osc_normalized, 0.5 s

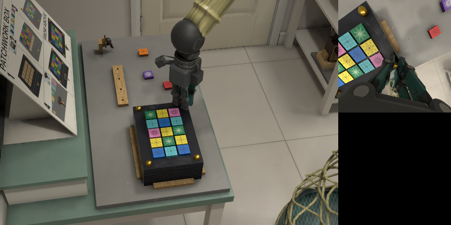R 686 42 915, 0 0 -100, -44 -90 0, 11. Camera 612 1012 1916, 8 -67 -74, -99 -15 3

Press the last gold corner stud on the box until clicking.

[0.002, 0.004, 0.016, 0.000, 0.000, 0.000, 0.53]
